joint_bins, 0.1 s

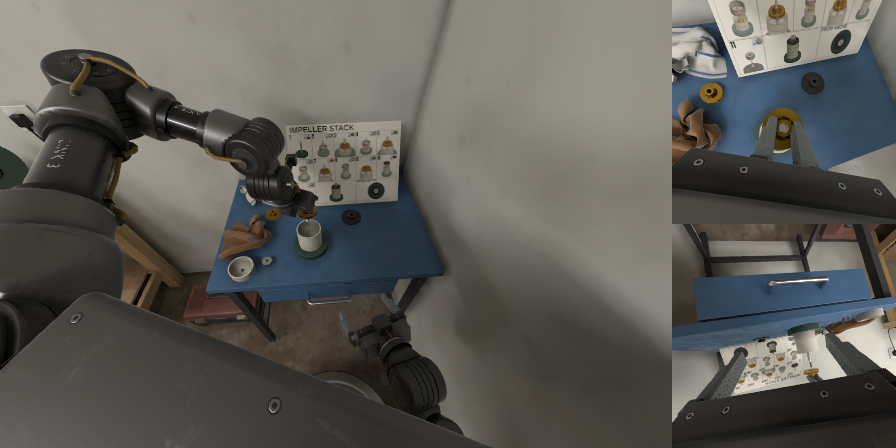R joints -24 -1 -32 130 -5 -49 -13, 346 19 870, 67 57 -47, -65 76 0, 110. L joints 104 40 -114 128 -65 -33 -11, 533 247 988, 54 -5 -84, -8 -100 0, 21. Torso joints 766. Base. Head 18 50. Camera 123 24 1457, 61 20 -77, 31 -95 0

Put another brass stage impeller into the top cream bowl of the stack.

128 128 128 128 128 128 128 255 128 127 128 129 127 128 131 35 128 128 128 128 128 128
